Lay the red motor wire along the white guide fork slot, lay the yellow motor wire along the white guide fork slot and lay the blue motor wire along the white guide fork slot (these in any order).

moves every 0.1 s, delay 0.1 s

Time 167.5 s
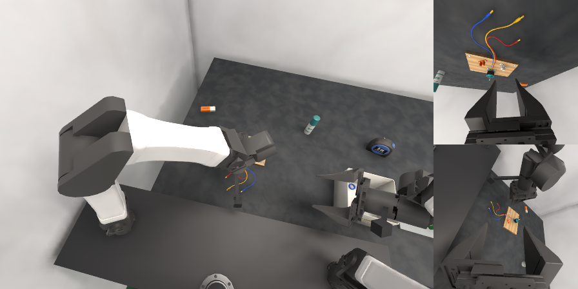C561 R561625294424547545508438578075 L519654328504576565402514490039

L514512502506509514500
L507507501503504507500
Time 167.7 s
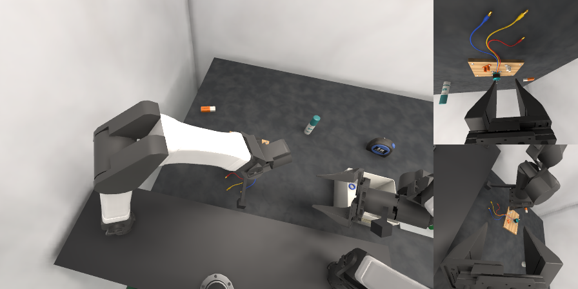C561 R561625294424547545508438578075 L523656329500573568400502499039

L503503500
hold
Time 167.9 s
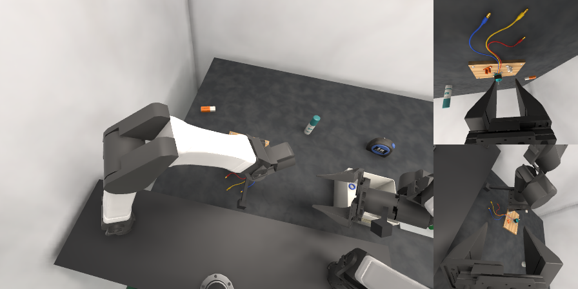C561 R561625294424547545508438578075 L523657329499572569400499500039

hold
L502502500
L503507502500499500500
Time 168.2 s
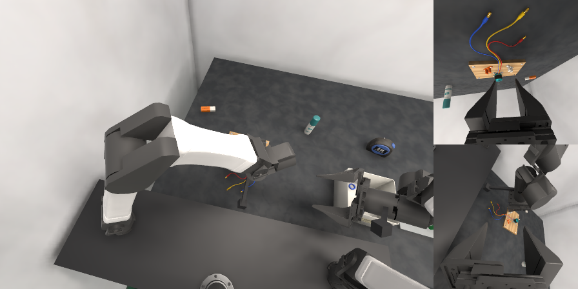C561 R561625294424547545508438578075 L524657329499572569400499500039

L505513503499498498500
L509522505498497496500
